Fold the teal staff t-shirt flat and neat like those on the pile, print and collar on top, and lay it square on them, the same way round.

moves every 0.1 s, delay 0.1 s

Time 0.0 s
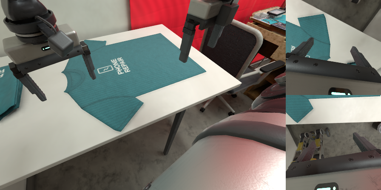C549 R535552332500600500580500560110e600509303 L452561307500600500420500440110e404513253 E463549

hold
E509500
E533499
E567498
E599498
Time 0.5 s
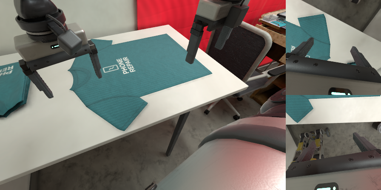C549 R542553329500600500584500554110e605509295 L458561310500600500416500446110e406513260 E467549

E623497
E632497
E625497
E604498
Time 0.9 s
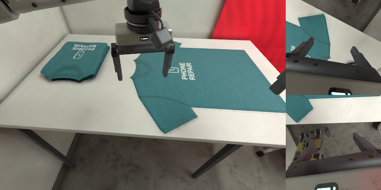C548 R586553293500600500600500505110e624509233 L503561319500600500400500495110e434513300 E497548

E570499
hold
hold
hold
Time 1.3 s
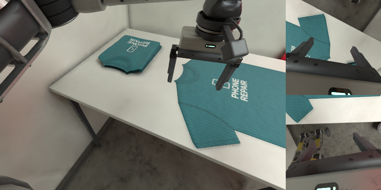C548 R602553264500600500597500475110e620509194 L530561313500600500403500525110e458513315 E514548

hold
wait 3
E489508
E464527
E433551
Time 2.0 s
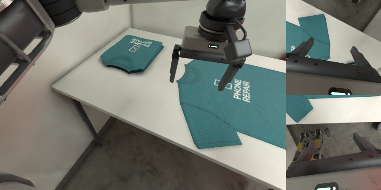C548 R602553264500600500597500475110e620509195 L530561313500600500403500525110e458513316 E514548

E411568
E409570
E430554
hold
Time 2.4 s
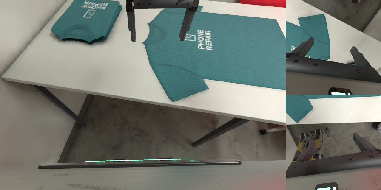C562 R585548299500600500600500508110e624504239 L501556323500600500400500493110e432508303 E496563

hold
hold
hold
hold
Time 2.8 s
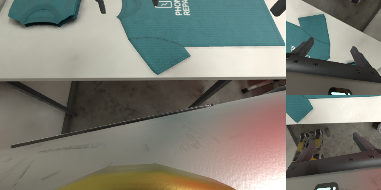C568 R575546313500600500598500521110e622502259 L489554325500600500402500479110e423506295 E488569

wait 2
B500500498
B500500491
B500500481
B500500470
